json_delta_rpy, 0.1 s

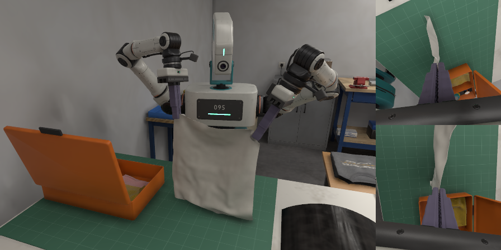R 407 -137 325, 21 11 -97, 92 -37 16, 2. L 521 139 310, -2 -45 -89, 92 -37 16, 2. Base. Camera 1319 63 629, -92 -16 -34, -17 99 -1

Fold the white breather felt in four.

{"right": {"position": {"x": -11.6, "y": 4.3, "z": -3.1}, "rotation": {"roll": 0.4, "pitch": 1.0, "yaw": 0.0}, "grip": 0.00}, "left": {"position": {"x": -10.5, "y": 4.9, "z": -3.2}, "rotation": {"roll": 0.1, "pitch": 0.4, "yaw": 0.1}, "grip": 0.03}}
